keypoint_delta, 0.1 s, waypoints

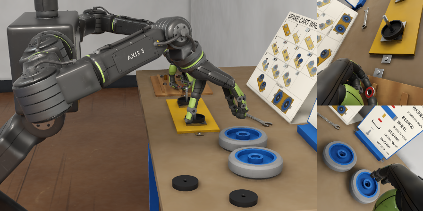R 117 379 1099, 0 100 -1, 94 0 34, 96, tips 15 -12 123, 21 106 124, 4 106 125, -13 107 122, -28 104 102. L 72 506 1732, 1 100 -2, -77 2 64, 9, tips 18 -27 107, 18 -59 108, 6 -43 71, -10 -40 63, -21 -39 57. Base. Camera 508, -1 31 95, 100 2 0

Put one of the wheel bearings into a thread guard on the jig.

R501501499 L500495500503500497496500503t499499499i501503499m500500498r500500498l500500498 B499500500
